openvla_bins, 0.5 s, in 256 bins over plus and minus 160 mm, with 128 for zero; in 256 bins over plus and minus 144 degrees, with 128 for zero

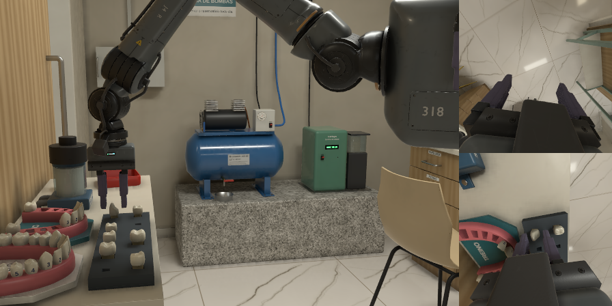R -247 104 1023, 0 99 17, 98 -3 18, 31. L 345 -90 599, 0 99 17, -91 -7 40, 94. Base. Camera 333, 0 -99 -17

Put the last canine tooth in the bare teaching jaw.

128 140 129 128 128 128 85 128 128 128 128 128 128 255 128 128 128
